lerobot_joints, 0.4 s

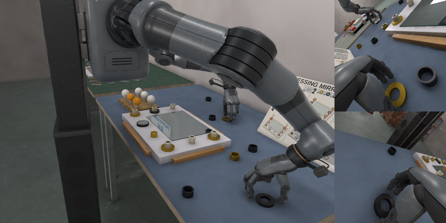R joints 43 74 -74 86 117 -79 -130, 399 -394 22, -1 0 -100, -76 65 1, 66, tips 17 4 124, 27 86 125, 6 86 124, -13 41 67. L joints 47 25 -35 47 84 -80 -92, 608 169 22, 0 -1 -100, 22 98 -1, 65, tips 17 -5 124, 27 -87 125, 6 -87 125, -13 -40 66. Torso joints 740. Base. Camera -57 -872 507, 29 89 -36, 95 -31 1
{"right_j1.pos": 42.8, "right_j2.pos": 73.9, "right_j3.pos": -73.7, "right_j4.pos": 85.9, "right_j5.pos": 116.6, "right_j6.pos": -78.6, "right_j7.pos": -130.0, "right_grip.pos": 68, "right_thumb_x.pos": 16.7, "right_thumb_y.pos": 4.0, "right_thumb_z.pos": 123.9, "right_index_x.pos": 27.2, "right_index_y.pos": 86.4, "right_index_z.pos": 124.8, "right_middle_x.pos": 5.6, "right_middle_y.pos": 86.0, "right_middle_z.pos": 124.3, "right_ring_x.pos": -13.2, "right_ring_y.pos": 40.7, "right_ring_z.pos": 66.5, "left_j1.pos": 46.8, "left_j2.pos": 25.3, "left_j3.pos": -34.7, "left_j4.pos": 47.4, "left_j5.pos": 84.1, "left_j6.pos": -80.3, "left_j7.pos": -92.1, "left_grip.pos": 68, "left_thumb_x.pos": 16.8, "left_thumb_y.pos": -4.8, "left_thumb_z.pos": 123.9, "left_index_x.pos": 27.2, "left_index_y.pos": -86.7, "left_index_z.pos": 124.7, "left_middle_x.pos": 5.6, "left_middle_y.pos": -86.6, "left_middle_z.pos": 124.9, "left_ring_x.pos": -13.1, "left_ring_y.pos": -40.2, "left_ring_z.pos": 66.4, "t1.pos": 740.0, "forward.pos": 0.0, "left.pos": 0.0, "turn_left.pos": 0.0}

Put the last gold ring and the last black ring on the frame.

{"right_j1.pos": 42.3, "right_j2.pos": 72.4, "right_j3.pos": -73.8, "right_j4.pos": 83.9, "right_j5.pos": 116.1, "right_j6.pos": -78.4, "right_j7.pos": -130.8, "right_grip.pos": 44, "right_thumb_x.pos": 16.7, "right_thumb_y.pos": 7.9, "right_thumb_z.pos": 123.9, "right_index_x.pos": 26.8, "right_index_y.pos": 77.9, "right_index_z.pos": 124.8, "right_middle_x.pos": 5.6, "right_middle_y.pos": 77.7, "right_middle_z.pos": 124.4, "right_ring_x.pos": -13.2, "right_ring_y.pos": 40.7, "right_ring_z.pos": 66.6, "left_j1.pos": 48.3, "left_j2.pos": 23.5, "left_j3.pos": -35.0, "left_j4.pos": 42.5, "left_j5.pos": 84.1, "left_j6.pos": -79.6, "left_j7.pos": -94.7, "left_grip.pos": 44, "left_thumb_x.pos": 17.0, "left_thumb_y.pos": -10.6, "left_thumb_z.pos": 123.9, "left_index_x.pos": 26.9, "left_index_y.pos": -78.3, "left_index_z.pos": 124.7, "left_middle_x.pos": 5.6, "left_middle_y.pos": -78.3, "left_middle_z.pos": 124.9, "left_ring_x.pos": -13.3, "left_ring_y.pos": -40.6, "left_ring_z.pos": 66.0, "t1.pos": 739.9, "forward.pos": 0.0, "left.pos": 0.0, "turn_left.pos": 0.0}
